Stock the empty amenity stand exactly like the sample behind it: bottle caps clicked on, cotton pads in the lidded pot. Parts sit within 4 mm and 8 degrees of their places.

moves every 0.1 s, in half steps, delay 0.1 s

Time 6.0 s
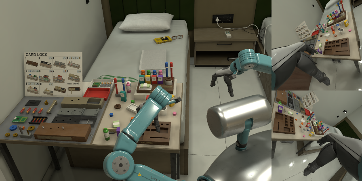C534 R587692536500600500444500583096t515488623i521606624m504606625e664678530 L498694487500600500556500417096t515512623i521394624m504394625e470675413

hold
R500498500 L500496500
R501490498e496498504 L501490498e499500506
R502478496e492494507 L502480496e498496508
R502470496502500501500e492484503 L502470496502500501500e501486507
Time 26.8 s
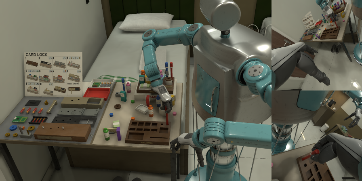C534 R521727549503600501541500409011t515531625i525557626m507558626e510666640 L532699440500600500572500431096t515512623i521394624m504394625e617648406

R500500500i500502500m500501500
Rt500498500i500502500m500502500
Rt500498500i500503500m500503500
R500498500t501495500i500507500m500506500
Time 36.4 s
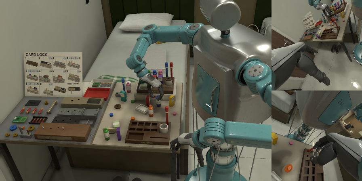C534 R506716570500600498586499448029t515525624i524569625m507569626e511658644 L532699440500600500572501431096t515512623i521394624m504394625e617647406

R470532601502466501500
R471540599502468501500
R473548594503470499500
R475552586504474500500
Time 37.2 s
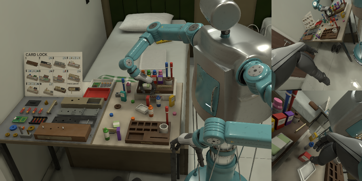C534 R497734602501600500598499478029t515525624i524569625m507569626e517659650 L532699440500600500572500431096t515512623i521394624m504394625e617648406

hold
R500506500
R500502500
hold
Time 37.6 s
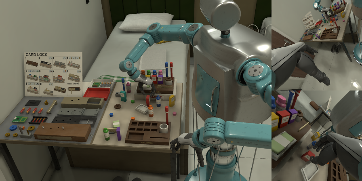C534 R497736602500600500598500478029t515525624i524569625m507569626e517660649 L532699440500600500572500431096t515512623i521394624m504394625e617648406

hold
R500508500
R500516500
R500524500
R498530499t500502500i500498500m500496499
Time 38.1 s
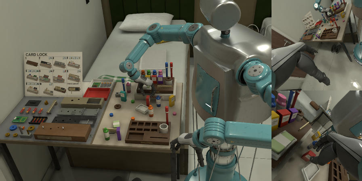C534 R497738602500600500598500478029t515525624i524569625m507569626e517661649 L532699440500600500572500431096t515512623i521394624m504394625e617648406

R500528500t500504500i500496500m500494499
R500520500t500504500i500496500m500494500
R500510500t500504500i500496500m500495500
R500504500t500504500i500496500m500495500
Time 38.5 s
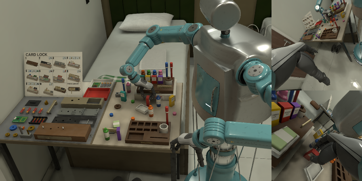C534 R497743602500600500598500479020t515528624i524565625m507563625e516663648 L532699440500600500572500431096t515512623i521394624m504394625e617648406

Ri500495500m500495500
Rt500499500i500495500m499500500
Ri500495500m500501500
Rt500504499i500500499m500498499
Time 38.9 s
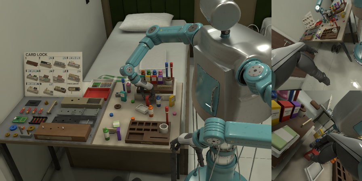C534 R497743602500600500598500478016t515529625i524560626m506560626e516663648 L532699440500600500572500431096t515512623i521394624m504394625e617648406

Rt501507499i500500499m500496499
R500490500
R501476498t500505499
R499458497500504500500t500504499i499498500e504476511
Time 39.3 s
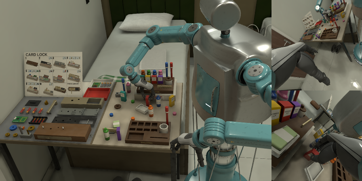C534 R497742602500600500598500478015t516531624i524561625m506560626e516662648 L532699440500600500572500431096t515512623i521394624m504394625e617648406

R499444493498508499500
R499436484498518499500
R498438477496528498500
R498448468495534497500
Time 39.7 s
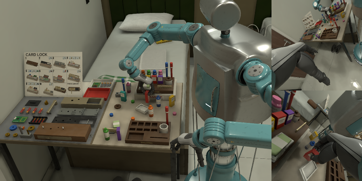C534 R497730600500600499595500469015t516530624i523561626m506560626e518657651 L532699440500600500572500431096t515512623i521394624m504394625e617648406

R498460463495538497500
R499472457495538497500
R499478453495538497500
R500486451495538497500
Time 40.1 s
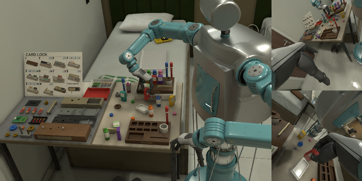C534 R497722591501600495583497445015t516530624i523561626m506559626e520656653 L532699440500600500572500431096t515512623i521394624m504394625e617648406

R498492450494538499500
R499496448493538501500
R499500448493538501500
R499504448493538501500
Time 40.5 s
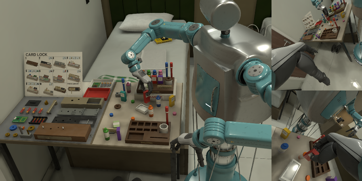C534 R496720579499600491562493422015t516530624i523561626m506559626e521656654 L532699440500600500572500431096t515512623i521394624m504394625e617648406

R499508448495538502500
R499510448495538502500
R501512449495538502500e496500496
R501514449495538502500
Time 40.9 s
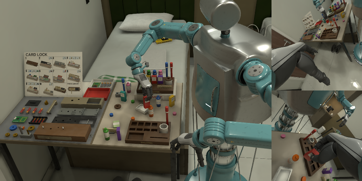C534 R496722568495599488537491408015t516530624i523561626m506559626e520657653 L532699440500600500572500431096t515512623i521394624m504394625e617647406

R498516450494538504500
R500518451494538504500
R500520451496538504500
R501524449496536504500
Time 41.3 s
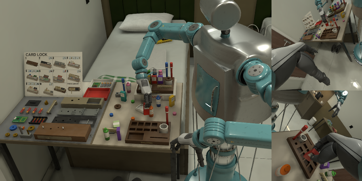C534 R495725558490599487514488402015t516530624i523561626m506559626e518659651 L532699440500600500572500431096t515512623i521394624m504394625e617647406

R500526446496534504500t499504499m500498499
R500528446496528503500
R500530451496522503500
R498528468
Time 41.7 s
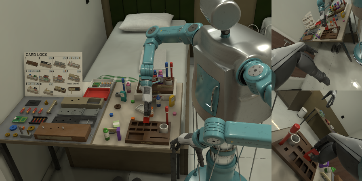C534 R495731547485598487492485401015t515530624i523561626m507560626e515668644 L532699440500600500572500431096t515512623i521394624m504394625e617647406

R498522481
R499514493500502500500
hold
hold
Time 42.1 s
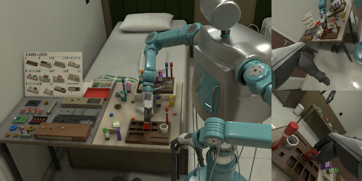C534 R495735543485598487488485402015t515530624i523561626m507560626e514671642 L532699440500600500572500431096t515512623i521394624m504394625e617647406

hold
R502504501498500504500
R504506502496500504500
R504508502
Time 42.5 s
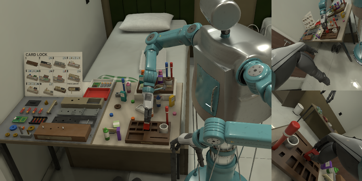C534 R495736543483597485488483402015t515530624i523561626m507560626e515672643 L532699440500600500572500431096t515512623i521394624m504394625e617647406

R502508501
R500506500
R504502502
R505502503
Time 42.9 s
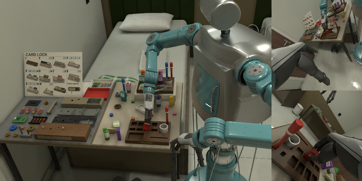C534 R496737544483597485488483402015t515530624i523561626m507560626e516673643 L532699440500600500572500431096t515512623i521394624m504394625e617647406

R504502504
R500504500504500497500
R496506496508500493500
R489510490512500488500
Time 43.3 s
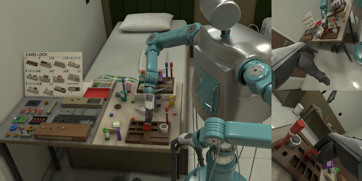C534 R496738544485598487488486402015t515530624i523561626m507560625e515673642 L532699440500600500572500431096t515512623i521394624m504394625e617647406

R487512487515500483500
R483514485519502480500
R485512486518500482500
R491506491512500490500
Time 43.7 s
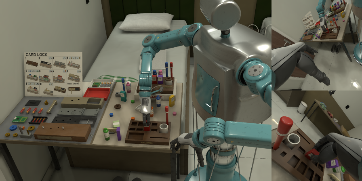C534 R493741541498600500487499401015t515530624i523561626m507560625e508672633 L532699440500600500572500431096t515512623i521394624m504394625e617647406

R497500496504500496500
hold
hold
Rt500503499i500499499
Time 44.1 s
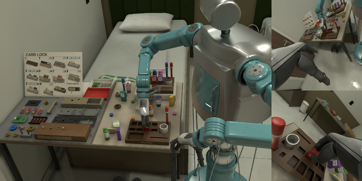C534 R493741541500600502487502401015t515530624i523561626m507560625e507672632 L532699440500600500572500431096t515512623i521394624m504394625e617647406

Rt500501500i500499500m500499500
Rt500499500i500501500m500501500
Rt500499500i500502500m500502500
Rt500498500i500503500m500502500
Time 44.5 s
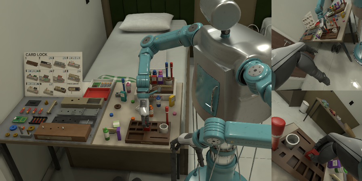C534 R493741541500600502487501401017t515529625i524561625m507561626e507672632 L532699440500600500572500431096t515512623i521394624m504394625e617647406

R500498500t500501500i500501500m500500499
R500490500t500497500i500504500m500504500
R499478502t500498500i500503500
R501460507t500493500i500508500m500510500
